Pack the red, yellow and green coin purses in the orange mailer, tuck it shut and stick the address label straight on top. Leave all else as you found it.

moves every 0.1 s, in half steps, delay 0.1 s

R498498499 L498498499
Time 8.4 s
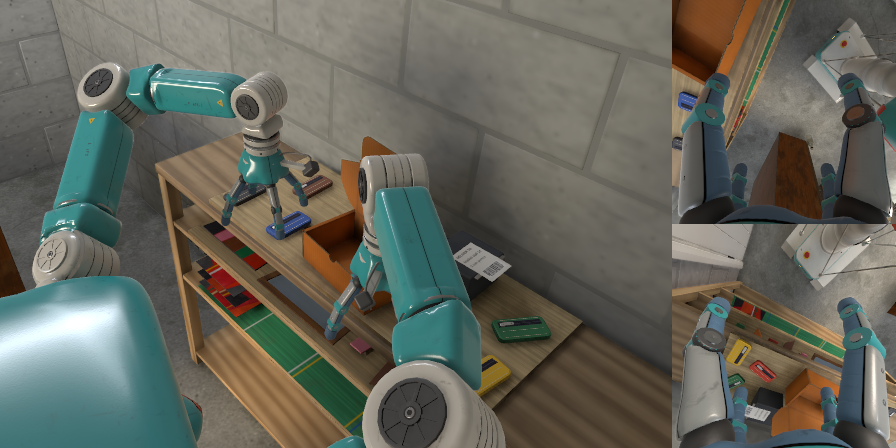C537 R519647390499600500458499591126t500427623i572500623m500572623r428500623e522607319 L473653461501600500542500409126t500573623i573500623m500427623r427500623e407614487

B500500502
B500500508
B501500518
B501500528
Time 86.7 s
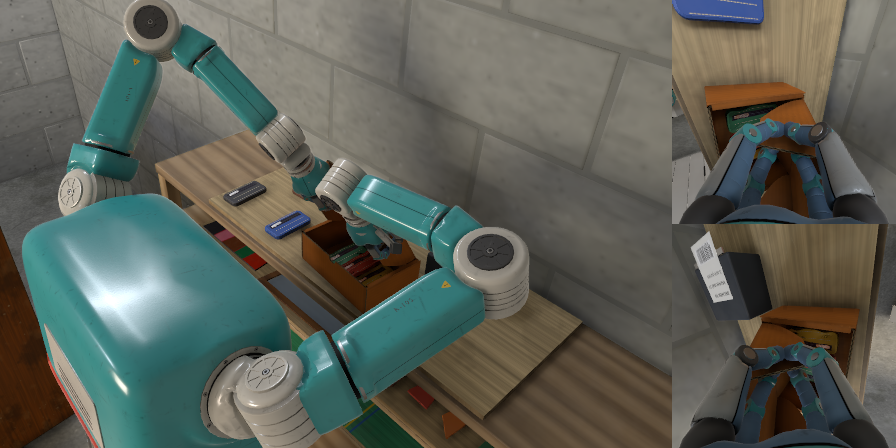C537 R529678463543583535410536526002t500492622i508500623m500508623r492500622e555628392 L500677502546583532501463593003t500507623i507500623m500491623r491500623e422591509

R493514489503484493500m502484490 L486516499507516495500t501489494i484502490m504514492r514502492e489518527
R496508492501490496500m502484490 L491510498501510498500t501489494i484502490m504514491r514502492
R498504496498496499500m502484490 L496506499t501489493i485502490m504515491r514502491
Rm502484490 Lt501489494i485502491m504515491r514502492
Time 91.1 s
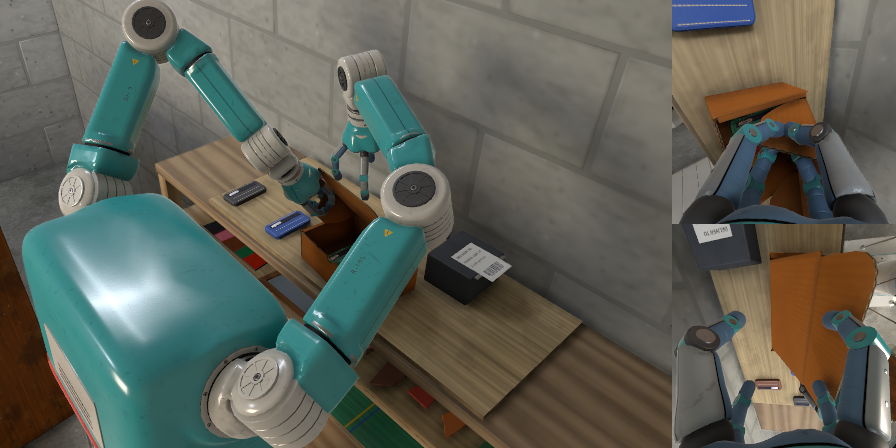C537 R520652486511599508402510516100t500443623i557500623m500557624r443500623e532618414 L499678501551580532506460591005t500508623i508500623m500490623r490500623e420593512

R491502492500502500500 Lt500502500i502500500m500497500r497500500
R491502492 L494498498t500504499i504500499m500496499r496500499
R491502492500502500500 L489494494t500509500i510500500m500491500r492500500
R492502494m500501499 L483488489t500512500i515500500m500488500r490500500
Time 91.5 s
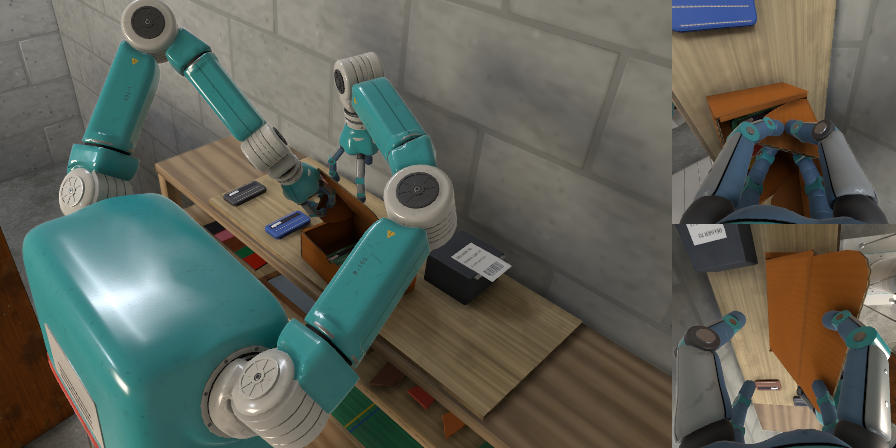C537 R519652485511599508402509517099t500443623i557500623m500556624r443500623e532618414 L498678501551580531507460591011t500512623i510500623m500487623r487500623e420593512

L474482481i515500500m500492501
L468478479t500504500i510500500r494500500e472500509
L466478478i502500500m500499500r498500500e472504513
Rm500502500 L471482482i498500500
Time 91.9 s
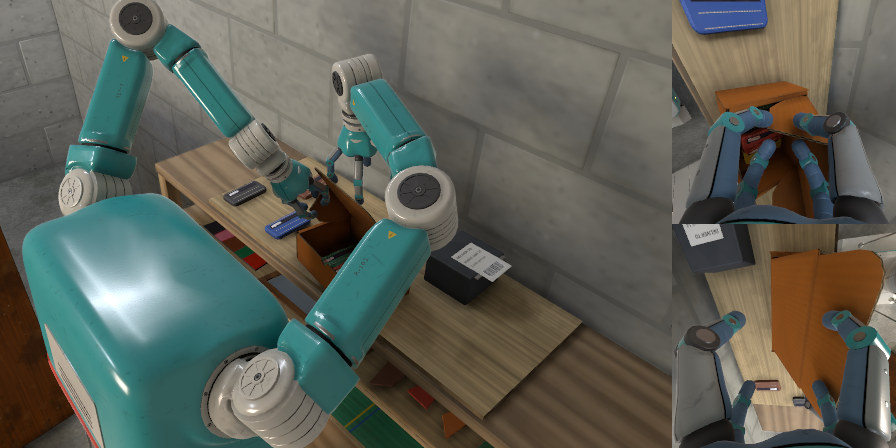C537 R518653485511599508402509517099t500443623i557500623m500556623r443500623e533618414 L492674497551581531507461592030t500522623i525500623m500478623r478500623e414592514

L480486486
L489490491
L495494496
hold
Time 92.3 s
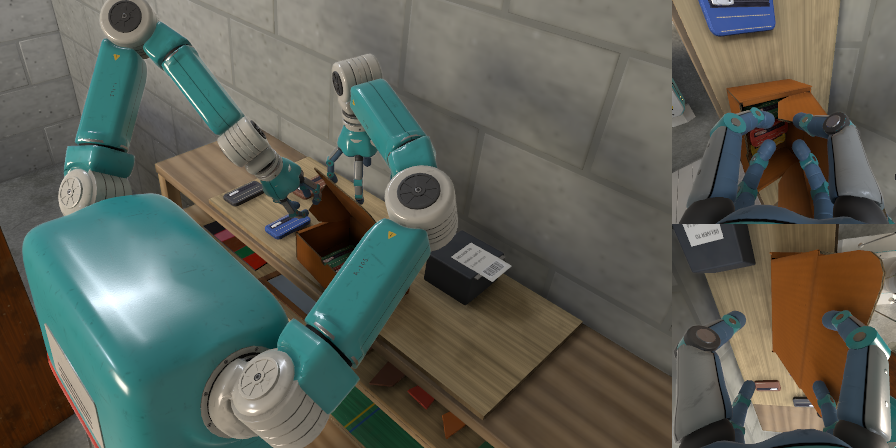C537 R518653485511599508402510517100t500443623i557500623m500557623r443500623e533618414 L489673495551581531507461592030t500522623i522500623m500478623r478500623e411591513

hold
L490496502
L482494506
L471490517496500502500
L460488530490502502500
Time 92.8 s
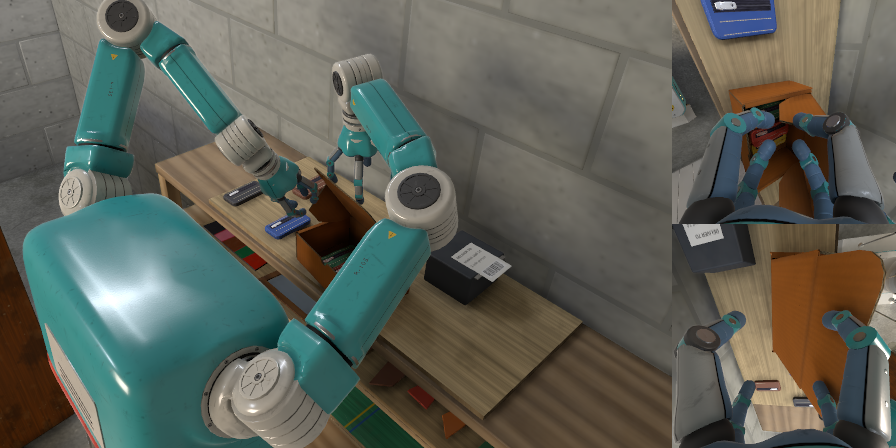C537 R518653485511599508402510517100t500443623i557500623m500557623r443500623e533618414 L488672496551581531507461592030t500522623i522500623m500478623r478500623e409592514

L458490546477504507500
Rm500500501 L463498558464506512500e411552544
L486516556457508514500e449554541
L509532543455510515500e494550539
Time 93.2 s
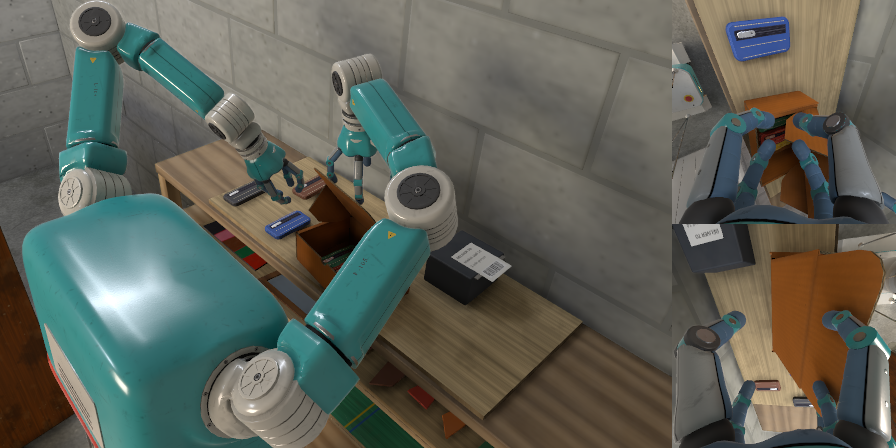C537 R518653485511599508402510517100t500443623i557500623m500557623r443500623e533618414 L479671505546587515511477597030t500522623i522500623m500478623r478500623e392599522

Rm500501500 L529544528456510513500
R498498499 L540550517459508513500
Rm500500499 L544554510463508514500
L541550507466506514500
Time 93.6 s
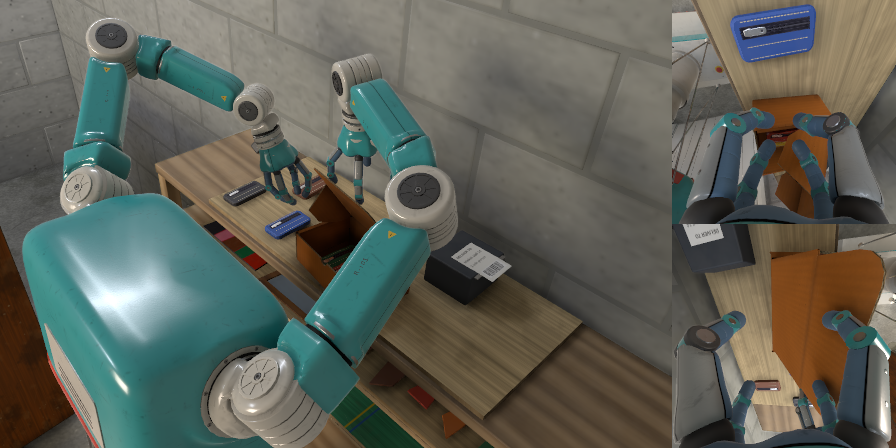C537 R518653485511599508402510517100t500443623i557500623m500557624r443500623e533618414 L486682512535591479519515597030t500522623i522500623m500478623r478500623e400613532

L531538507474504510500
L520524504482504506500
L508508499
L501500498
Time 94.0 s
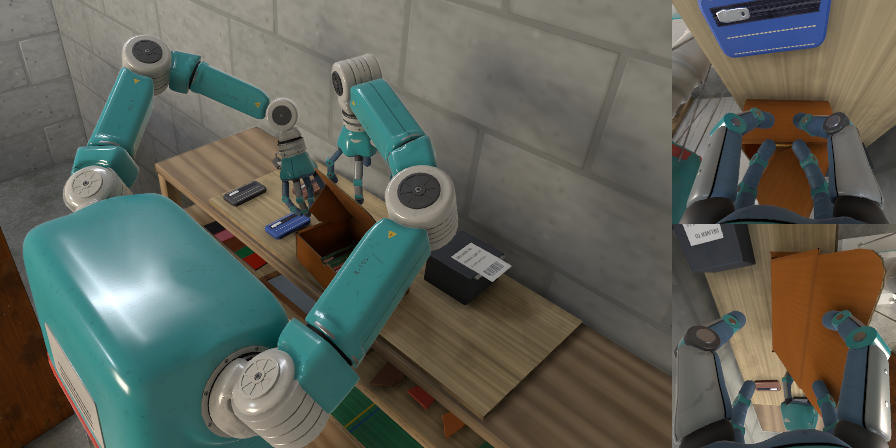C537 R518653485511599508402510517099t500443623i557500623m500556623r443500623e533618414 L491690513528589463520533592030t500522623i522500623m500478623r478500623e408619535

hold
hold
L500498497t500505500i505500500m500495500r495500500
L501500493t500514500i513500500m500487500r487500500
Rm500501500 L503504490t500521500i521500500m500479500r479500500
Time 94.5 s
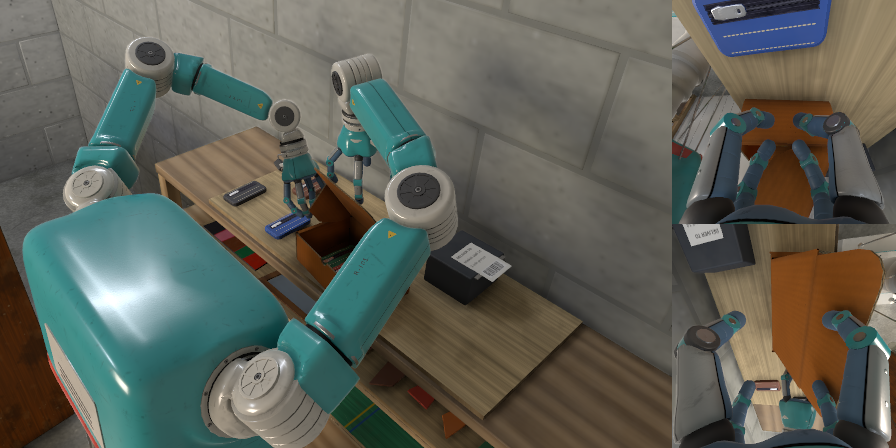C537 R518653485511599508402510517099t500443623i557500623m500556623r443500623e533618414 L492690513528588462520533592032t500523623i523500623m500477623r477500623e408620535

L506508489t500525500i525500500m500475500r474500500
L505512491t500517500i519500500m500481500r481500500
L502512491i511500500
Rm500502501 L499512494
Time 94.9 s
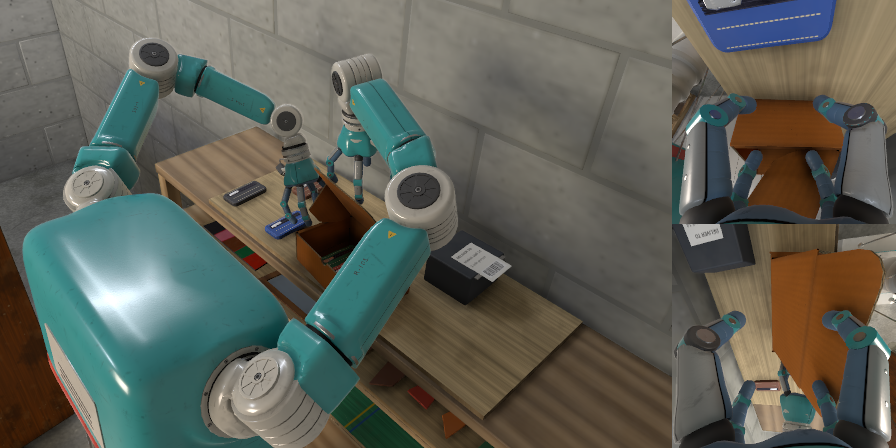C537 R518653485511599508402510517099t500443623i557500623m500556623r443500623e533618414 L493693511528588462520533592083t500549623i547500623m500453623r453500623e410620535

L500512497
Rm500502500 L500512497r498500500
L500512497
hold
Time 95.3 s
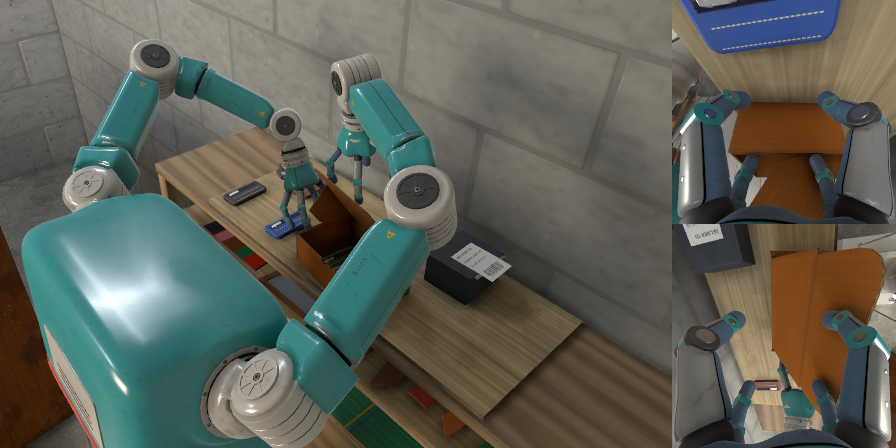C537 R518653485511599508402510518099t500443623i557500623m500556624r443500623e533618414 L493694510529588462521533592090t500551623i551500623m500448623r449500622e410621535

Lr499500502
hold
hold
R497500497m500503499
R492502494 L500508497
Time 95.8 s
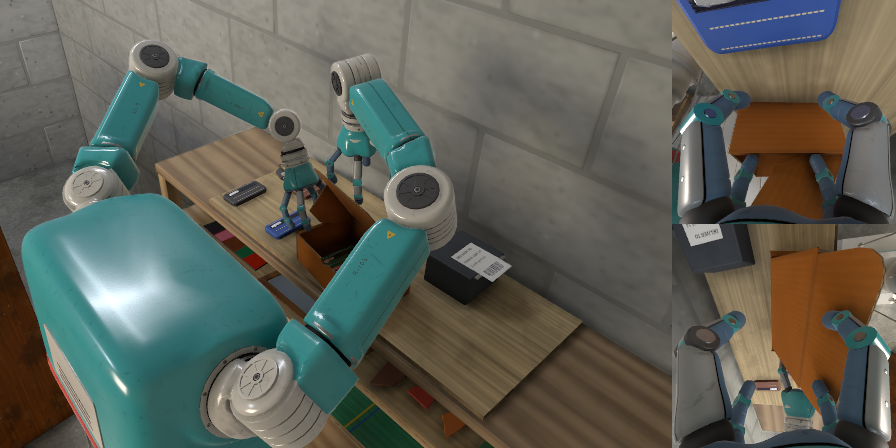C537 R518653485511599508402510518099t500443623i557500623m500556623r443500623e533618413 L493694510530587462521533592090t500551623i551500623m500448623r449500623e410621535

R485504490500502500500 Lr498500502
R480506486
R477508484500502500500
R477510484 L501508498r498500501
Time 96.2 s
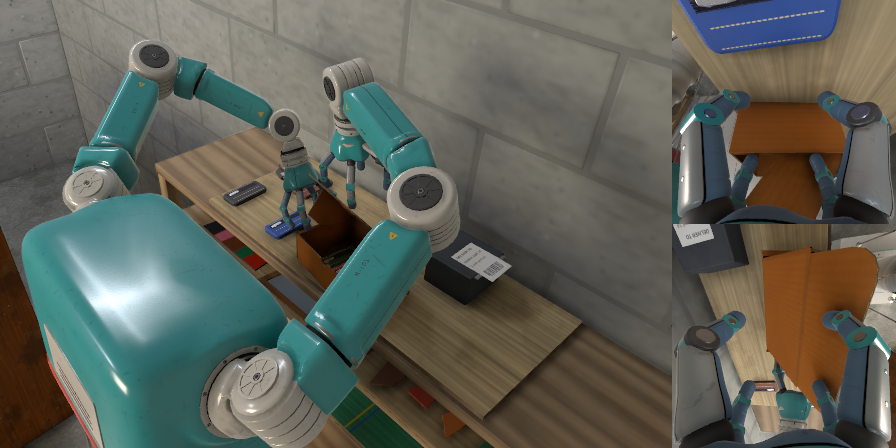C537 R514655482512599508402510519100t500443623i557500623m500556623r443500623e534618412 L493694510530588462521533592090t500551623i551500623m500448623r449500624e410621535

R477510484499502502500
R479512485
R480516486
R484520487m500503500
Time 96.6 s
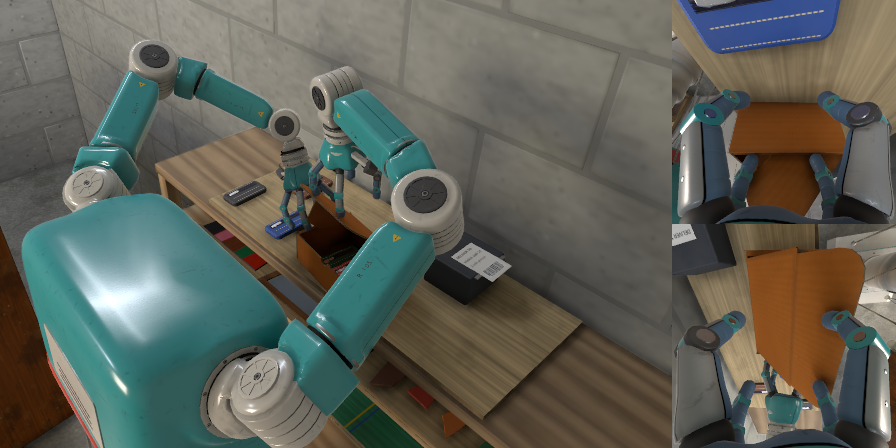C537 R509658479511599508402509520100t500443623i556500623m500557623r443500623e535619412 L493694510530588462521533592090t500551623i551500623m500448623r448500624e410621535

R486522489
R488524490m500502500 Lr499500500
R488526493
R489528494
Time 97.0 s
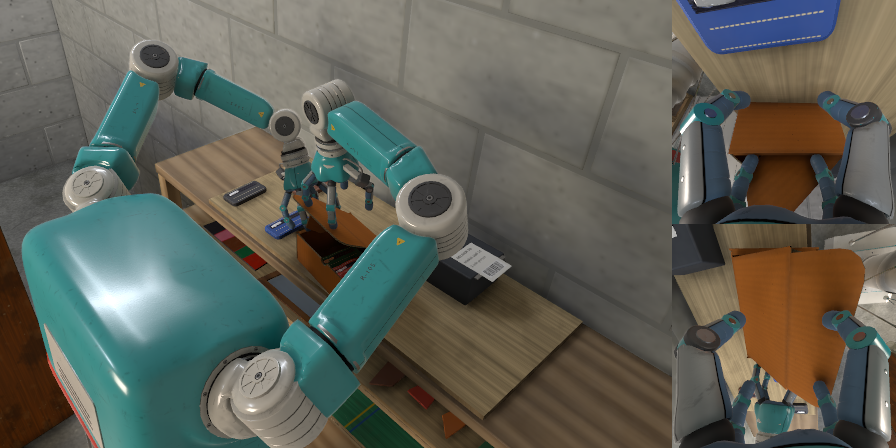C537 R506663477511599508402509520101t500443623i556500623m500558623r443500623e537620411 L493694510530588462521533592090t500551623i551500623m500448623r447500623e410621535

R492530494m500501500
R494530495 Lr501500501
R494530498
R496532499501502498500i502500500m500499500
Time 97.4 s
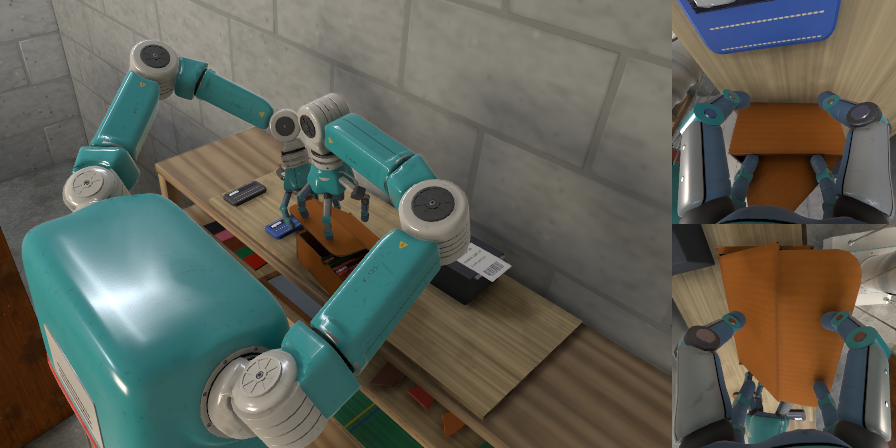C537 R505669476511599507402510520102t500443623i555500623m500559623r443500623e538623412 L493694510529588462521533592090t500551623i551500623m500448623r447500623e410621535

R500532500504502495500m500498500 Lr502500501
R503528503506500492500
R505522504506500492500i502500500
R505516504507500495500 Lr503500501
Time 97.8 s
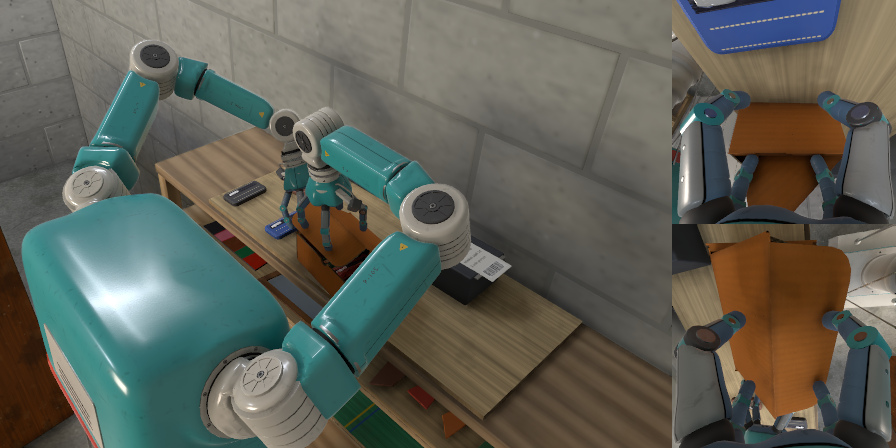C537 R505674476515598509403513520100t500443623i557500623m500557623r443500623e538624412 L493694510530588462521533592090t500551623i551500623m500448623r447500623e410621535

R506510502505500497500
R504504501 Lm500499500
Lr504500501
Ri499500501
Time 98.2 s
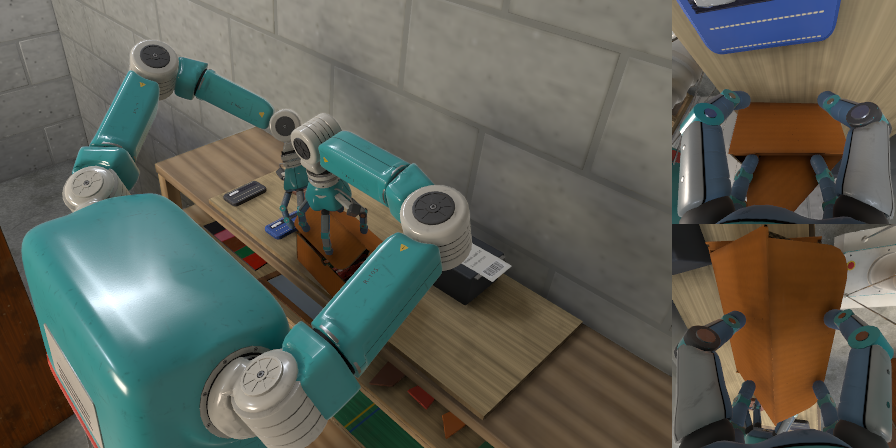C537 R505676477517598511403514521100t500443623i558500623m500557623r443500623e539625412 L493694510530588462521533592090t500551623i551500623m500448623r447500623e410621535

hold
R506502502
R511506506500500500500i498500501 Lr505500501
R517510511499500502500
R521512512499500504500i497500501
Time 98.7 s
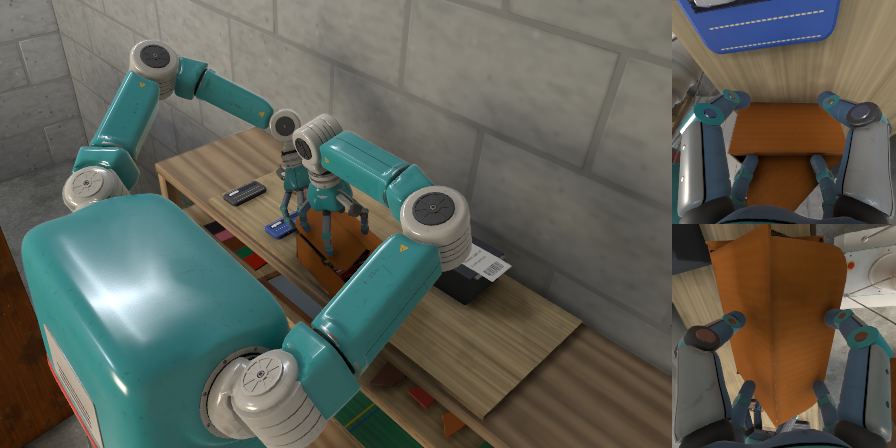C537 R506677477516598510403514521101t500443623i559500623m500557623r443500623e539626412 L493694510530588462521533592090t500551623i551500623m500448623r447500623e411621535

R523512513498500506500
R523512516496500505500i496500501
R522514518494500508500i495500500 Lr505500500
R521514515494500511500m500498501
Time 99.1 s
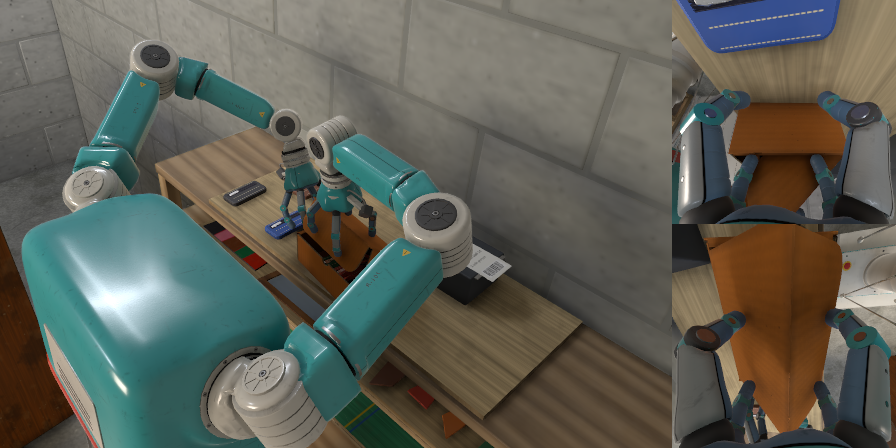C537 R510680480510599506402509520101t500443623i559500623m500558623r443500623e540630413 L494694510530588462521533592090t500551623i551500623m500448623r447500623e411621535

R518510512495500509500i494500500 Lr506500500
R512506510496502505500m500497501 Lr506500501
Lm500501500
R505500504
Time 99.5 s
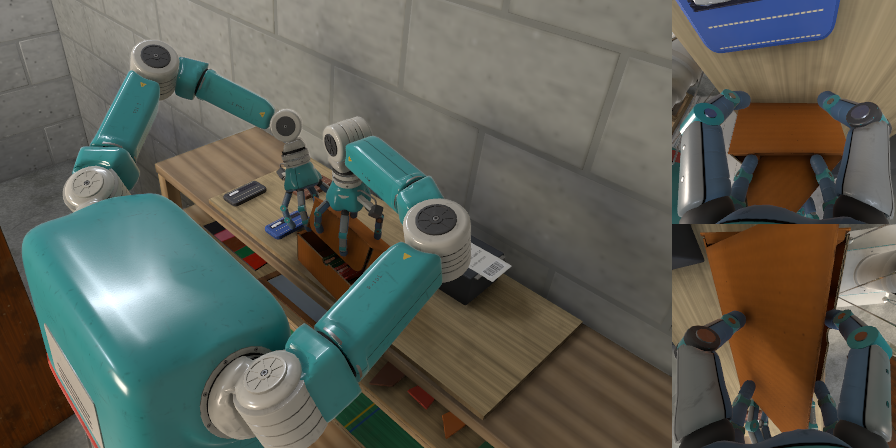C537 R512681481505600503402504520101t500443623i558500623m500558623r443500623e540632414 L494694510529588462521533592090t500551623i551500623m500448623r447500623e411621535

Ri495500501 Lr507500501
Rm500497500
Lm500501501
Ri494500500m500497500
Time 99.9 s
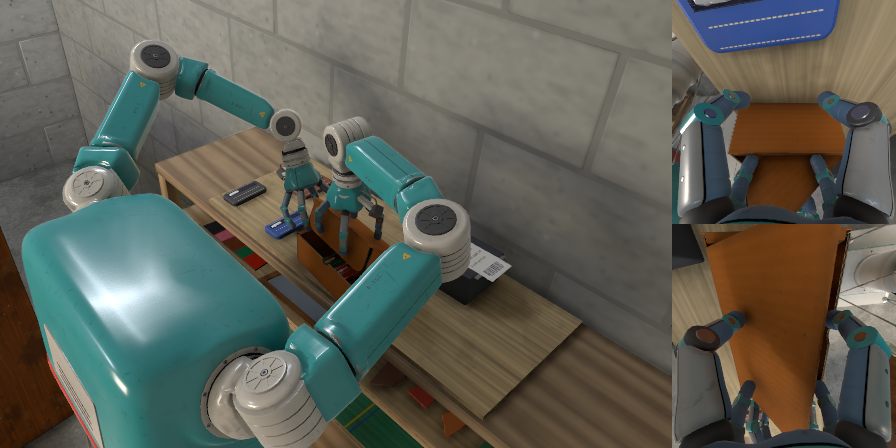C537 R512682481505600503402504520101t500443623i557500623m500557623r443500623e540632414 L494694510530588462521533592090t500551623i551500623m500448623r447500623e411621535

hold
Rm500497501 L497504500m500501500
L495498503499502504500r507500501
R503500503501500498500m500496501 L493488505500504503500r508500501
R502500501503500497500i496500501 L492478509500504503500r507500501
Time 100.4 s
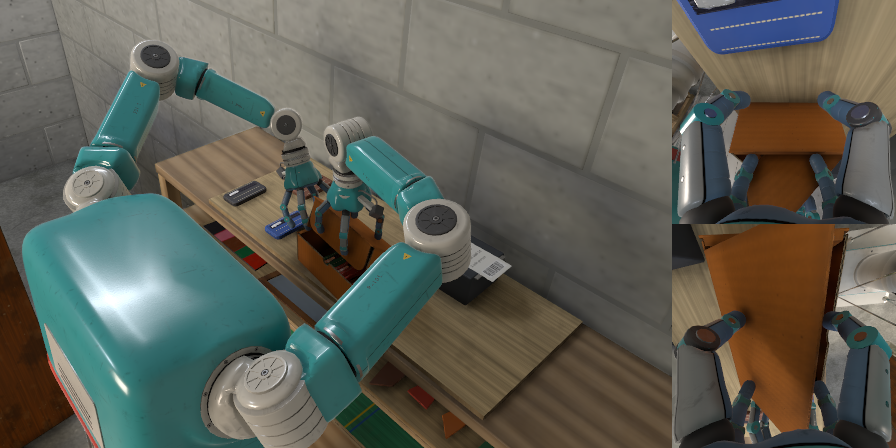C537 R513682481505600504402504520101t500443623i555500623m500558623r443500623e540632414 L493694511529588462521533592090t500551623i551500623m500448624r449500623e410621535

R501502498504498495500i497500501 L495466509r503500501
R500504497503498493500 L494460508r496500500
R500506497503498493500i498500501 L493458505r495500499
R500506497505498494500 L496460505r495500499
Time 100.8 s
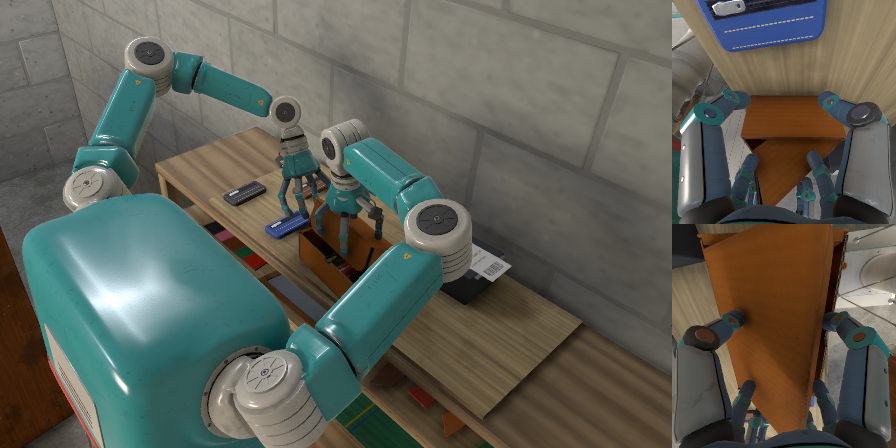C537 R512682481509599506402507519100t500443623i555500623m500556623r443500623e540632413 L492687513527588461522533592090t500552623i551500623m500449623r452500624e408619535

Ri499500500m500498500 L497470503
R503502500503500497500i499500500 L497480503
R503502500t500502500 L499488502
Ri500500501m500499500
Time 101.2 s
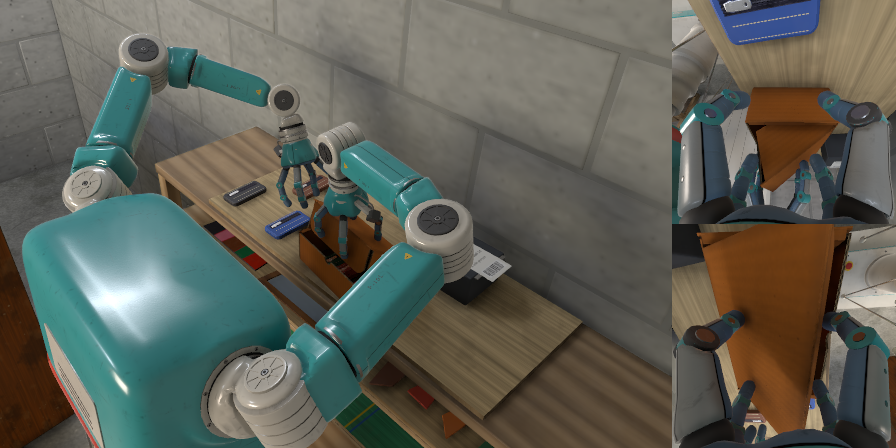C537 R512683481511599508402509518099t500443623i555500623m500555623r443500623e541631413 L491681514527588461522533592090t500552623i551500623m500449623r449500623e406617534

hold
Rm500499500
Ri501500500 L498498499
hold
Rm500499500
Rm500499500 L498500499
Ri501500499m500499500
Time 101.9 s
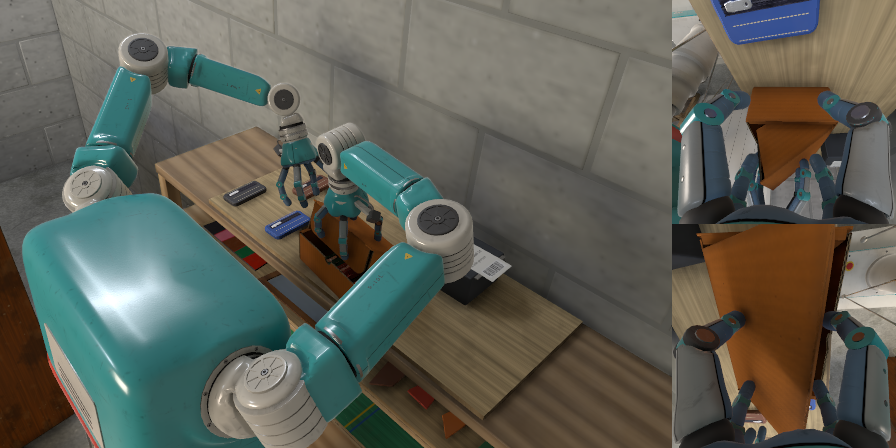C537 R512683481511599508402509518099t500443623i556500624m500556623r443500623e541631413 L491681514527588461522533592090t500552623i551500623m500449623r449500623e406617534

Rm500499500
Rm500499500
Ri502500500m500500501
R500500500501498498500m500500501
R502504501503498497500t500501499m500499500
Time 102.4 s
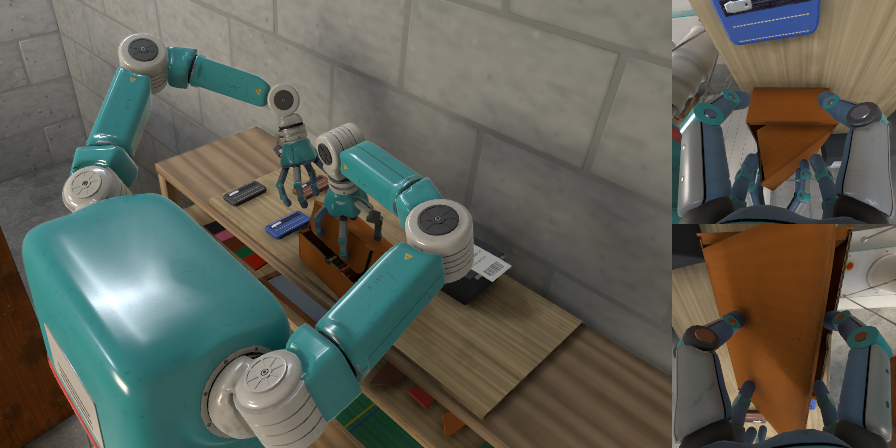C537 R512683481511599508402509518100t500443623i556500623m500557623r443500623e541631413 L491682514527588461522533592090t500552623i551500623m500449623r449500623e406618534

R502510501504498495500m500500499
R499516502506500492500t500501500
R496518499504500495500
R491518495497500503500m500499500
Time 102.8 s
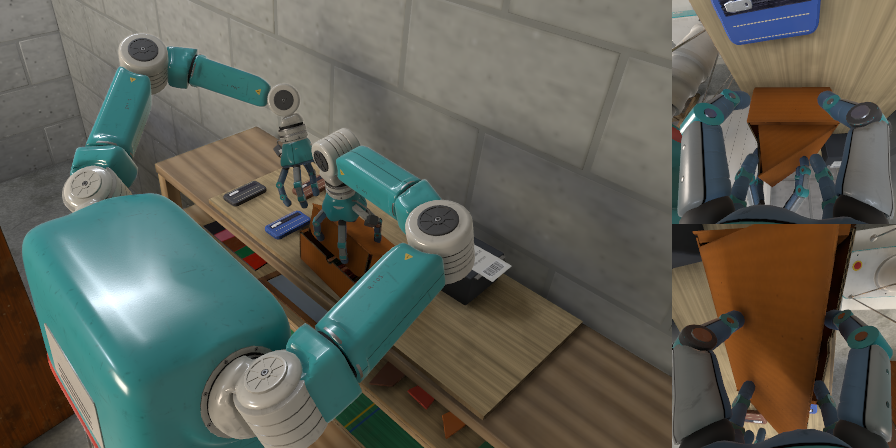C537 R512686481515598511403513518102t500442622i558500623m500557623r442500623e541632413 L491682514527588461522533592090t500552623i551500623m500449623r449500623e406617534

R489518494492498509500t500502501 L500498500
R492514494491498511500t500503501i499500501r502500501
R494510495492500509500i498500501
Rt500504501i497500501m500497501
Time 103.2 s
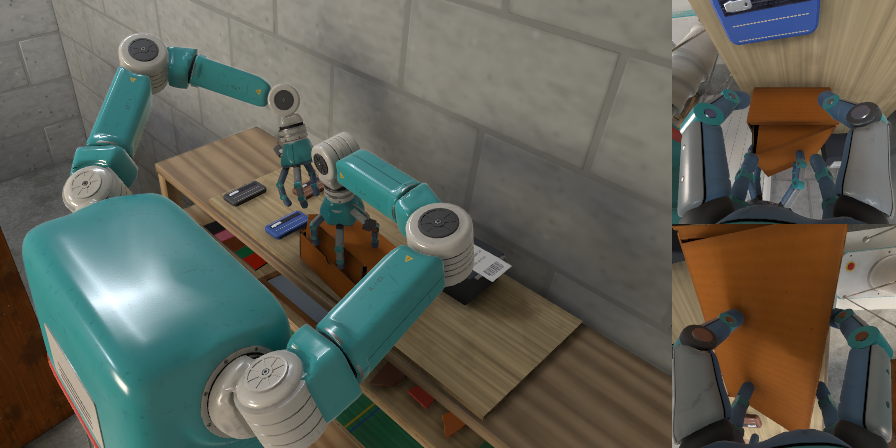C537 R511688480511599508402510517104t500441623i559500623m500558623r441500623e541633413 L491682514527588461522533592090t500552623i551500623m500449623r449500623e406618534

Rm500496501r504500501
Rt500508501i492500501m500490501r511500501
Rt500514501i483500501m500481501r519500501
R497504497496500505500t500512501i486500501m500484501r517500501
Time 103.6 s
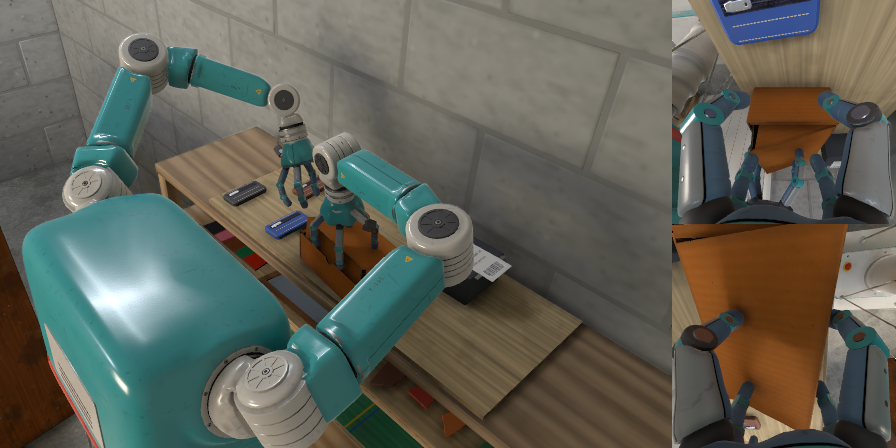C537 R511688480510599507402509517101t500442623i556500624m500556624r441500623e541634413 L491682514527588461522533592090t500552623i551500623m500449623r449500623e406618534

R495506496495500506500t500505501i495500501m500495501r508500502
R494510495491498511500t500496501i507500500m500507500r497500501
R491512492489498517500t500494500i510500499m500510499r494500500
R491514492486498520500t500494500i509500498m500510499r494500500
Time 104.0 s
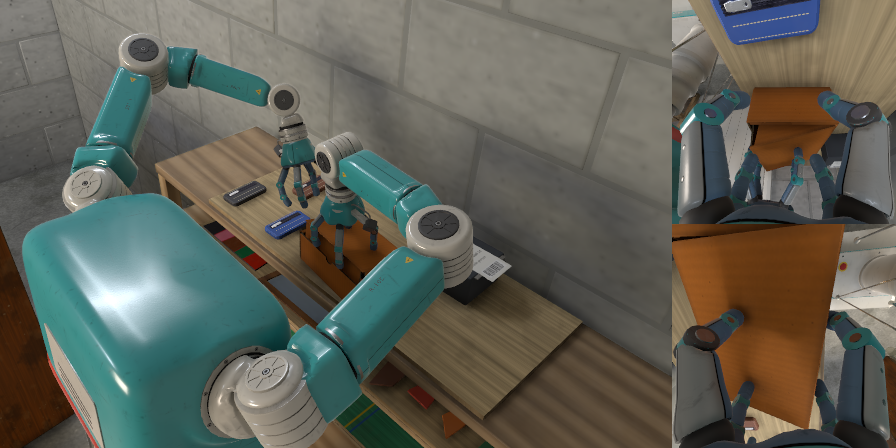C537 R510689480506600505402505517104t500440624i557500625m500557624r440500623e541634413 L491682514527588461522533592090t500552623i551500623m500449623r449500623e406617534

R495510493484500520500t500496499m500506498
R497508495486500517500t500497499i502500499m500502499
R497506497490500512500
R497506497494500508500r501500500
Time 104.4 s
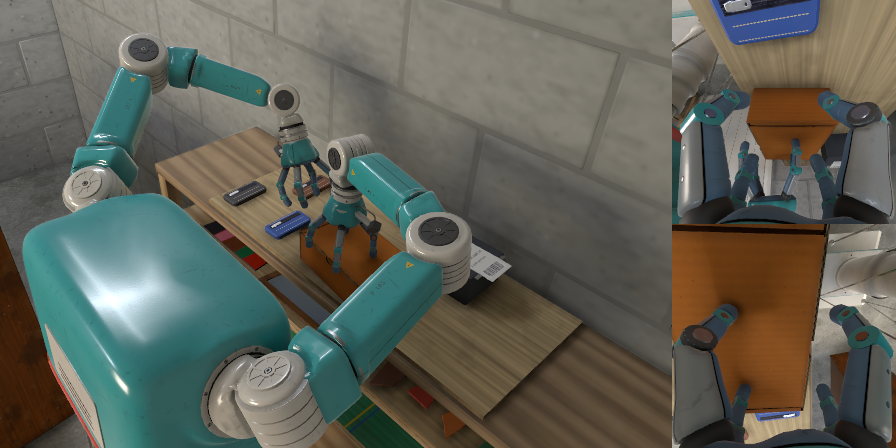C537 R508690479493600495401494516116t500434622i564500623m500564623r434500623e541639415 L491682514527588461522533592090t500552623i551500623m500449623r449500623e406617534

hold
Rt500501500r502500500
Rt500502501
Rt500503501r503500501
R500498497t500502501i502500500m500502500r501500501
R500488497t500502501
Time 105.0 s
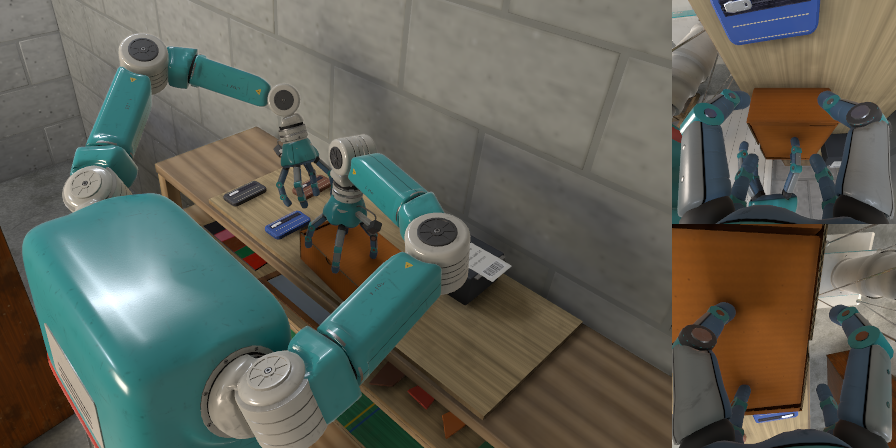C537 R508691479493600494401494516118t500434622i564500623m500564623r434500623e541639415 L491682514527588461522533592090t500552623i551500623m500449623r449500623e406618534

R504472495t500502501
R508452493t500500501
R510448490r499500500
R510460490t500499500
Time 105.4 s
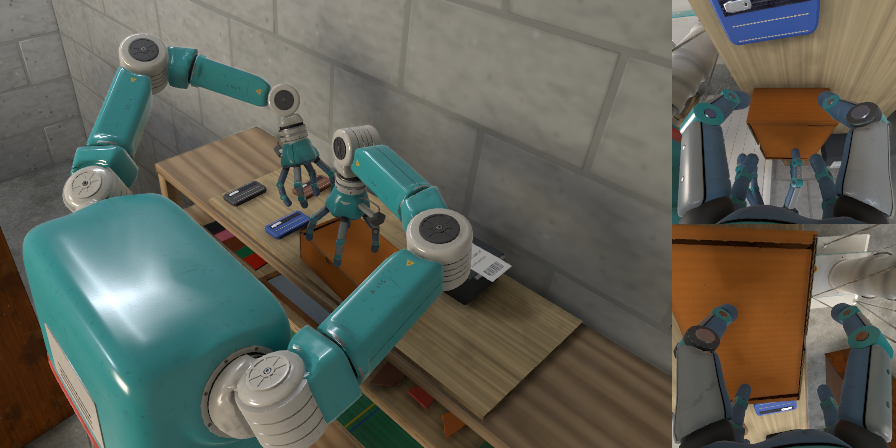C537 R510683477492599494402493516118t500435624i566500623m500566623r435500623e541635414 L491682514527588461522533592090t500552623i551500623m500449623r449500623e406617534

R506478492
R501488496
hold
hold
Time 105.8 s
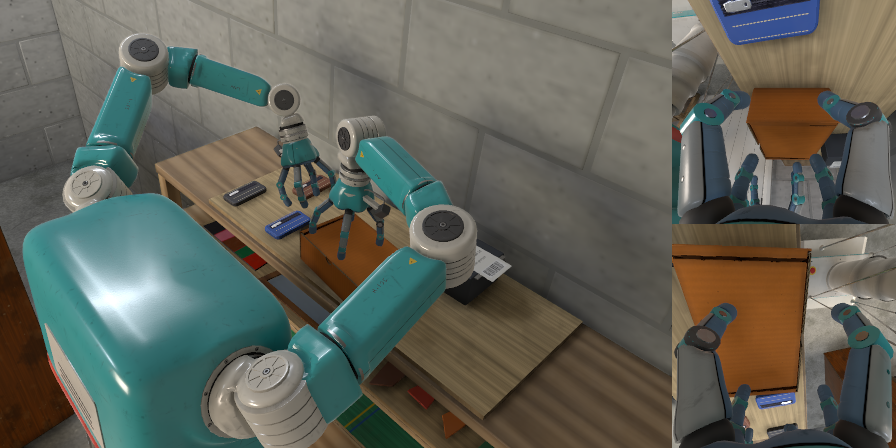C537 R511680476491599494402493516119t500434623i566500623m500566623r434500623e542634413 L491682514527588461522533592090t500552623i551500623m500449623r449500623e406617534

hold
R509490492502502504500t500509500i491500500m500491500r508500500 L504496495502500501500t500491500i491500500m500508500r508500500
R523480485505506509500t500512500i487500500m500487500r512500500 L508494491504500501500t500488500i488500500m500511500r512500500e515486491
R537476476511514522500t500511500i488500500m500487500r511500500 L515490481507500503500t500489500i488500500m500511500r512500500
R544480471515524535500t500506500i488500500m500487500r511500500 L521486474509500505500t500490500i488500500m500512500r512500500
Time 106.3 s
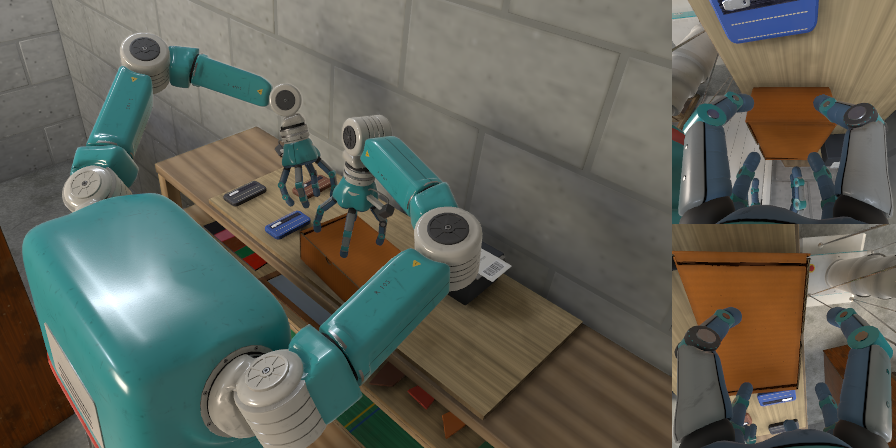C537 R513678475488599496402489518104t500442623i559500623m500559623r441500623e544633410 L492682513527589462522532592077t500544623i545500623m500455624r454500623e408616533

R544488474519530544500t500504500i488500500m500487500r512500500 L531484468512500507500t500489500i488500500m500512500r512500500
R542494477521532548500t500504500i488500500m500487500r512500500 L536482462515500507500t500488500i488500500m500513500r512500500
R538496479519534546500t500506500i488500500m500488500r512500500 L537482461515500507500t500494499i491500498m500509498r509500498
R538498479519538546500t500508500i488500500m500488500r512500500 L536482462515500507500t500497500i497500500m500503500r503500500
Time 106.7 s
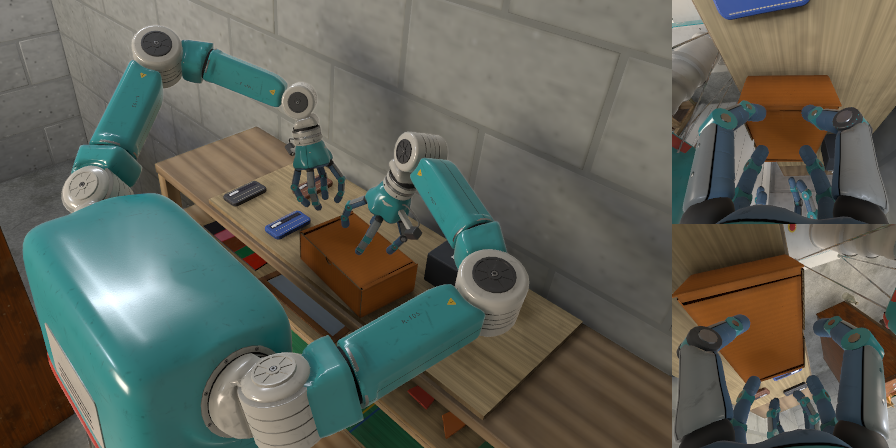C537 R523676470457588518419453536079t500450623i543500623m500542623r456500623e560645388 L500678506522593472521524595046t500529623i530500623m500470624r470500623e420609527

R538500479518538545500t500509500i488500500m500488500r512500500 L532484467513500506500t500495499i493500498m500508498r507500498
R539500477517540542500t500509500i488500500m500488500r512500500 L525486472511500506500t500487495i483500493m500518493r518500493
R538500479516542541500t500512500i488500500m500488500r513500500 L515490481507500503500t500497499i496500499m500505499r505500499
R537500476513544541500t500512500i488500500m500488500r513500500 L509492489504500501500t500504501i505500502m500494502r495500502
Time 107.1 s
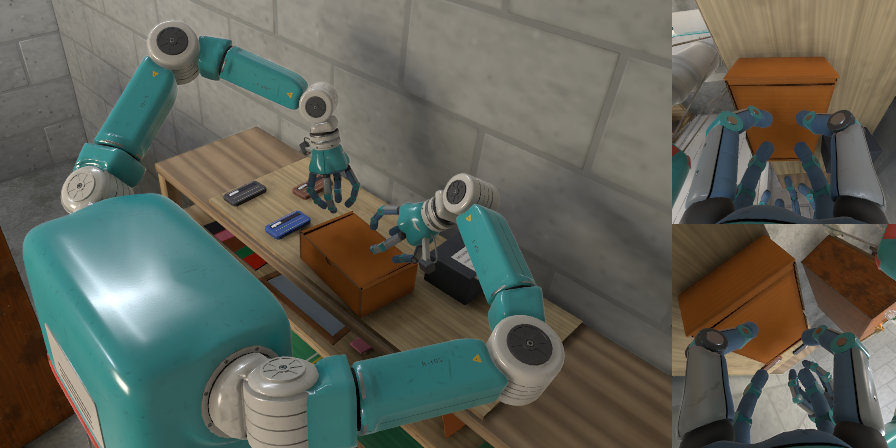C537 R531675466440567545452426547054t500460623i529500623m500528623r470500623e565656369 L506676499517597480520516597025t500520620i518500619m500482620r482500619e428606521

R537500476511546540500t500513500i495500500m500495500r506500500 L504496495t500507503
R539500477511548537500t500513500i495500500m500495500r506500500
R540498476509548536500t500505499i496500499m500496499r505500498 Li503500501
R540498476508550535500t500508496i484500494m500485494r517500493
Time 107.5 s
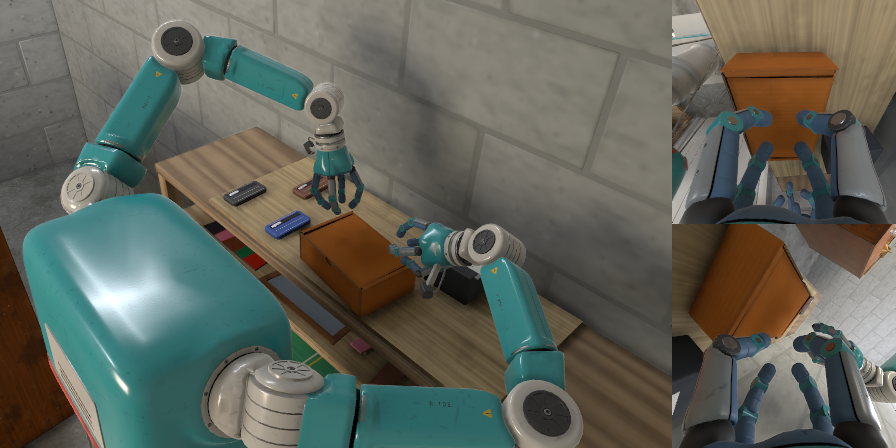C537 R540676462445545571494414550030t500477624i521500623m500520623r479500624e565663350 L507676498517597482520515597039t500527623i526500622m500474623r474500623e429606520

R542500477505550535500t500502499i498500499m500498499r503500499
R542498477502552532500t500510497i490500495m500489495r510500495e488474432
R542498477500552528500t500499502i506500503m500506503r494500503e488440444
R539496477500548526500t500499501i500500501m500501501r499500501e488412457 L498496499
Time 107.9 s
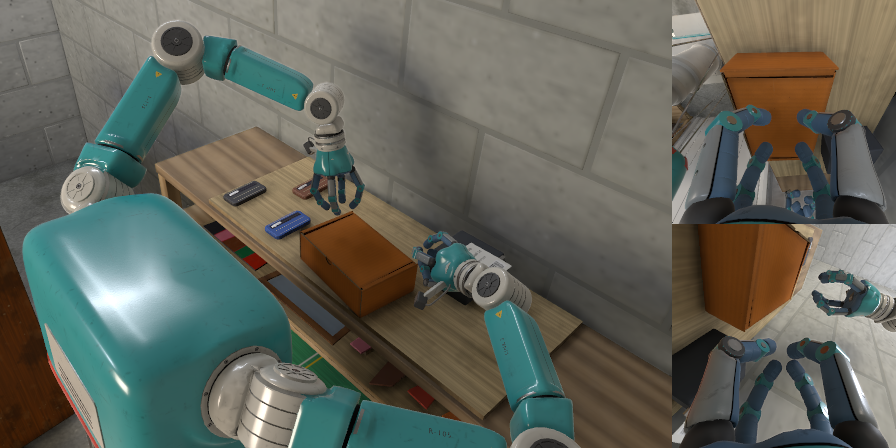C537 R550676457467531589534416542013t500484621i511500620m500510620r489500619e563657336 L507676498517597481520515597040t500527623i526500623m500473623r474500623e429606520

R535498479498542522500t500498502i507500503m500508503r493500503e486398476 L498496499502500501500
R532498482496538517500r495500502e485402493 L498498499e503498497
R531496484494534513500 Le500506497
R532502482493534515500r498500501
